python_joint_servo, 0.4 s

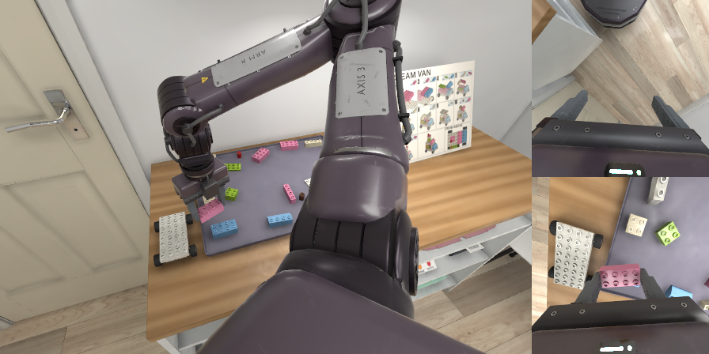R joints -23 121 14 121 -65 18 -22, 391 -355 78, 0 0 -100, -38 -92 0, 62. L joints 121 21 -115 93 -76 28 159, 504 89 140, 0 0 -100, 0 100 0, 110. Torso joints 629. Base. Head -63 43. Camera 93 -76 545, 33 -65 -69, -89 -45 0
right.servo_j([-0.395, 2.116, 0.241, 2.114, -1.133, 0.317, -0.388])
right.gripper.move(0.062)
left.servo_j([2.109, 0.372, -2.005, 1.620, -1.324, 0.484, 2.770])
left.gripper.move(0.110)
torso.move(0.629)
base.move(0.000, 0.000, 0.000)
head.move(-1.098, 0.752)

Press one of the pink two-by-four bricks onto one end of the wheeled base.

right.servo_j([-0.647, 2.305, 0.521, 2.142, -1.033, 0.330, 0.180])
right.gripper.move(0.053)
left.servo_j([2.109, 0.371, -2.005, 1.621, -1.325, 0.484, 2.771])
